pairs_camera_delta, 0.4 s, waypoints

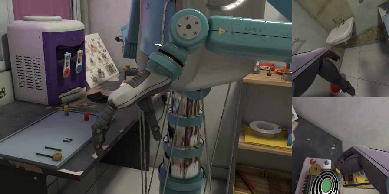R -30 -176 1593, -2 95 31, 67 -22 71, 0, tips 27 50 118, 23 56 124, 5 58 124. L -31 81 534, -2 95 31, 90 -12 41, 96, tips 15 12 123, 21 -106 124, 4 -106 125. Base. Camera 1163, 2 -95 -31

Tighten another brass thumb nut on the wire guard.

R: position x=-1 y=-16 z=-7 rotation rx=+0.0 ry=-0.1 rz=-0.1 grip=+22 thumb thumb_x=-13 thumb_y=-22 thumb_z=+7 index index_x=+1 index_y=+8 index_z=+1 middle middle_x=+1 middle_y=+7 middle_z=+1 | L: position x=+0 y=+1 z=-1 | base forward=+0 left=+0 turn_left=+0.0
